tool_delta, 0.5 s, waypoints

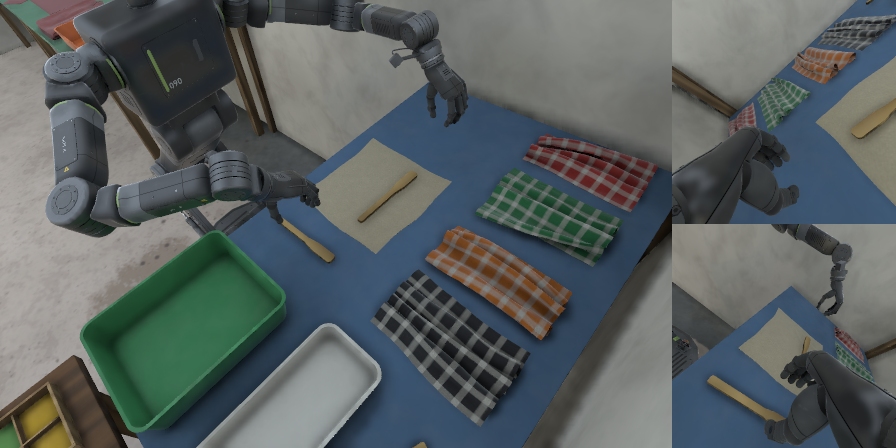R -174 628 542, -1 100 0, 69 1 72, 61, tips 15 9 124, 21 84 126, 4 85 125, -12 85 122, -27 89 109. L 207 639 833, 0 100 0, -65 0 76, 35, tips 15 -22 125, 21 -71 126, 4 -71 125, -12 -72 122, -27 -74 109. Base. Camera 740, -9 79 61, 99 12 0

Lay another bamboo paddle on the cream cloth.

R500500538500500500483t500509500i500490500m500490500r500490500l500488500 L500500500500500500501t500500500i500501500m500501500r500500500l500501500
